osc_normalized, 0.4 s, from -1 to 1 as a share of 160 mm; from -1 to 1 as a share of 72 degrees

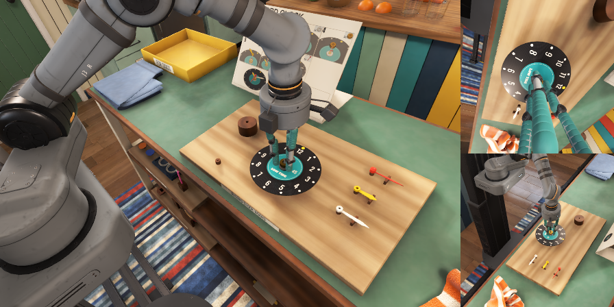R 516 -110 952, 0 0 -100, 38 93 0, 27. Base. Camera 152 -400 1452, 41 58 -70, 72 -68 -14

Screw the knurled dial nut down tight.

[-0.004, -0.002, -0.004, -0.001, 0.002, 0.708, 0.52, 0.000, 0.000, 0.000]
